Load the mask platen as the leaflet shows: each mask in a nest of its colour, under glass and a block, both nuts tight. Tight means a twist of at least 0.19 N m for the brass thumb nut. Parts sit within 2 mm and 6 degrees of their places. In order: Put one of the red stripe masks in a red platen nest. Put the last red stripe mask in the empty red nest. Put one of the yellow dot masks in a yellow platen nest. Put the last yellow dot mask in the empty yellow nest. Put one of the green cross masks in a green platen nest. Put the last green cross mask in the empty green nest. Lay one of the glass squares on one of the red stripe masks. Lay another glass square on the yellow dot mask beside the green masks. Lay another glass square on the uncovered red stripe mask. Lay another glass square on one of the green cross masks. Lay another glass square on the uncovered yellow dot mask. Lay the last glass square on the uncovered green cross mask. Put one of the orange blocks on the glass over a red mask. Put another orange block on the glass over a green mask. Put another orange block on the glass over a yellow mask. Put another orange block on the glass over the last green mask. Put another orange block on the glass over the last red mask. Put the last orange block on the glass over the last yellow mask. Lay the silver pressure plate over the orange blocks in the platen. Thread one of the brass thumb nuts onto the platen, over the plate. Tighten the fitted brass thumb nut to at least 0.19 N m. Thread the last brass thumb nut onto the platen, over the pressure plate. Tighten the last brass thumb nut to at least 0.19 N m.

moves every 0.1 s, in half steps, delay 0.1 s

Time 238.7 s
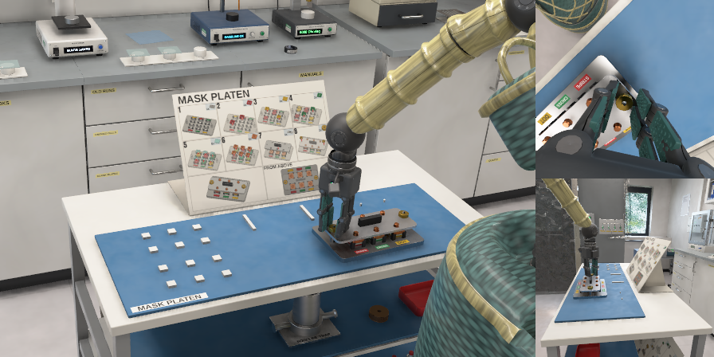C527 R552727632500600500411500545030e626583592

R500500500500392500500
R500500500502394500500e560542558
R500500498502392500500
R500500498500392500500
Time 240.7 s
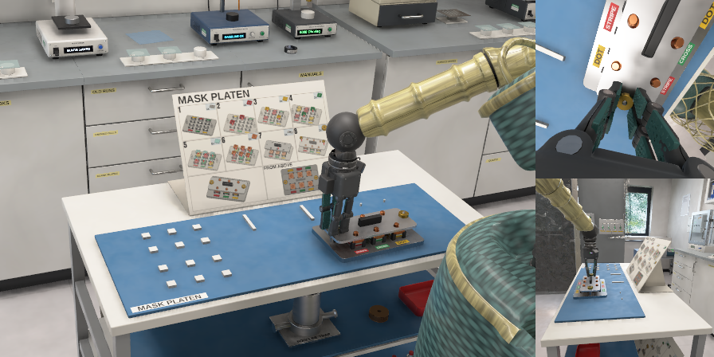C527 R552727632500600500552500415021e660615625

R500500498500542500500
R500500498500568500500e483472483
R500500498500592500500
R500500498498604500500e468456468
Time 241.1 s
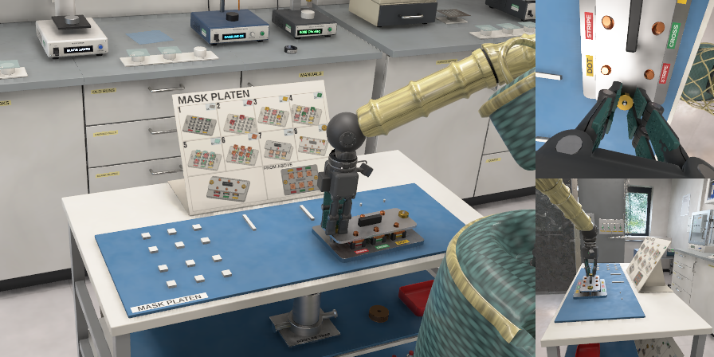C527 R552727632499600500516500401021e658612623

R498500498498608498500e466456466
R498500498498610498500
R500500498500610500500e457450457
R500500498500608500500
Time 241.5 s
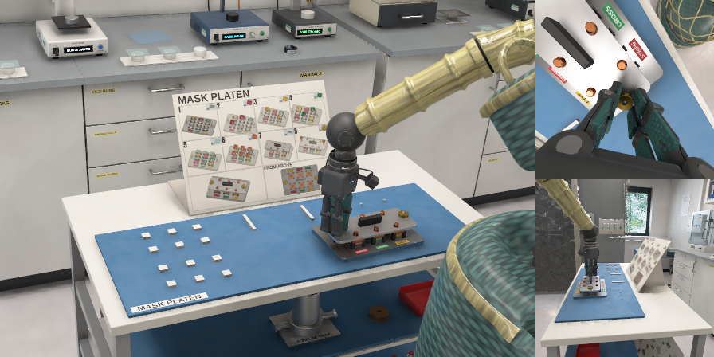C527 R552727632500600500439500421021e650601615

R500500498500608500500e449452451
R498500498498608500500
R498500498498608500500
R498500498500610498500e436460442
